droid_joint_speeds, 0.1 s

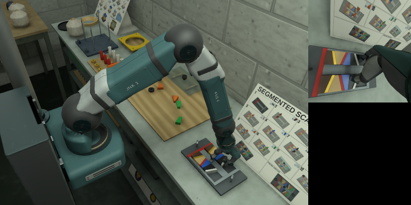R joints 22 50 110 5 12, 502 -152 46, -30 25 -92, 78 -49 -39, 34, tips 15 13 124, 15 80 126, 7 43 74. Torso joints 789. Base. Camera -55 -600 939, 38 65 -65, 86 -52 -2

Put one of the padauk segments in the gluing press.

[-0.01, -0.17, 0.04, 0.14, 0.01, 0.66, 0.000, 0.000, 0.000, -0.010, 0.010, 0.000, 0.000, 0.000, 0.000, 0.000, 0.000, 0.000, 0.00]
